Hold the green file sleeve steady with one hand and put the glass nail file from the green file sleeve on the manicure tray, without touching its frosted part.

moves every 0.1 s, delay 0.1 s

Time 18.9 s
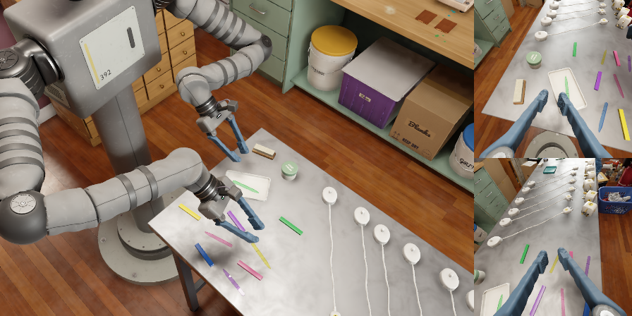C554 R517740364565571471459500409022e407671340 L509751435550578463437503422022e524722525

L509486525512509517500
L508488521510508515500
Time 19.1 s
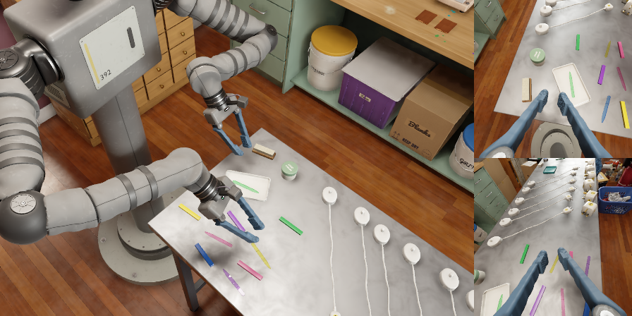C554 R517740364565571471459500409022e407671340 L511749440537587468432503427022e529713531

L506491516508506511500
L504493512506504508500
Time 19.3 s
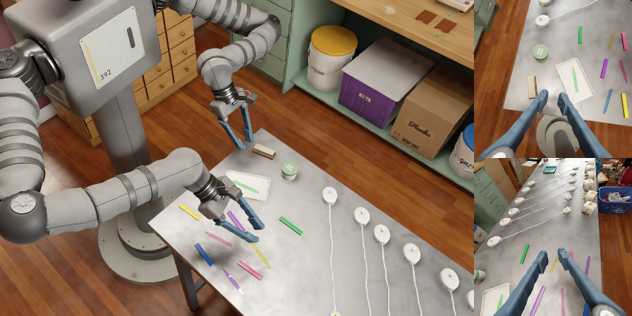C554 R517740364565571471459500409022e407671340 L512747444529591472429501430022e531709534

hold
hold
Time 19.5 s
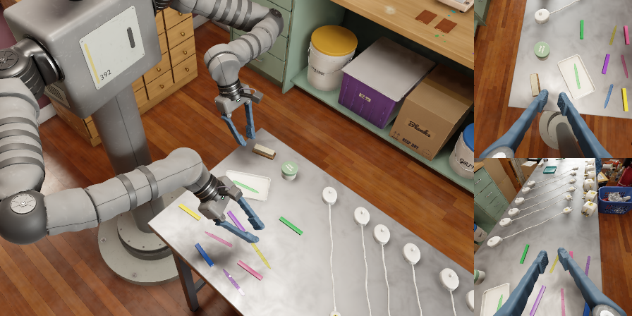C554 R517740364565571471459500409022e407671340 L512746445526593473427500431022e532707535

hold
hold
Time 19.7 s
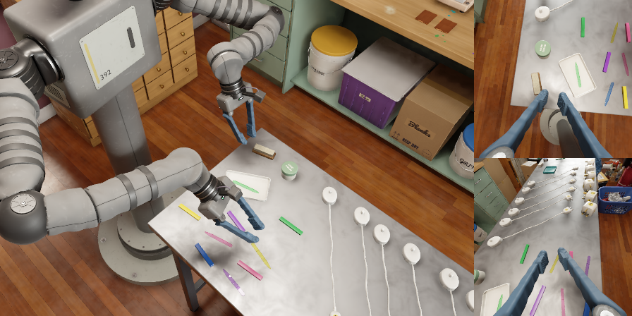C554 R517740364565571471459500409022e407671340 L513745446524594475427500432022e532706535

hold
hold
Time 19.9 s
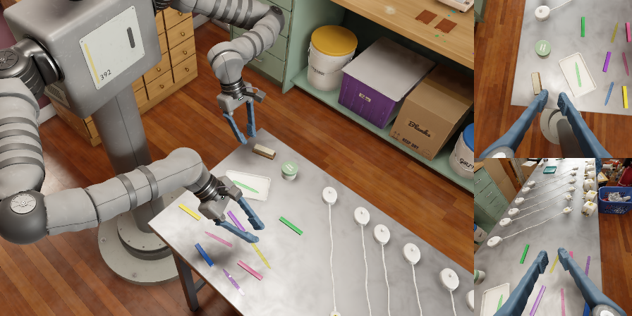C554 R517740364564571471459500409022e407671340 L513745446524594475427500432022e532706535

hold
hold
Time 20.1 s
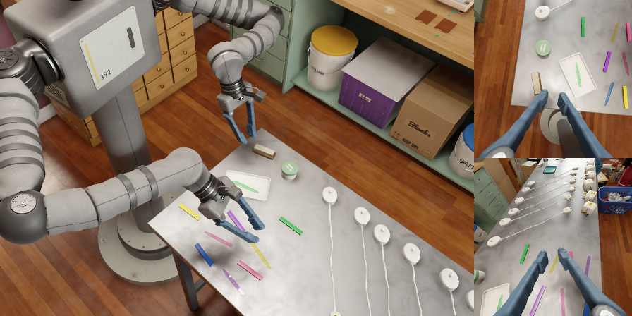C554 R517740364564571471459500409022e408671340 L513745446524594475427500432022e532706535

hold
hold
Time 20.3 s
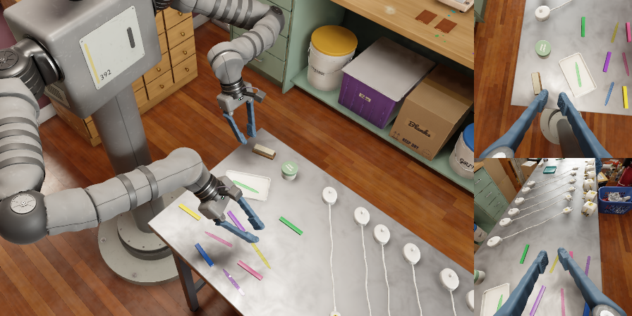C554 R517740364565571471459500409022e408671340 L513745446524594475427500432022e532706535

hold
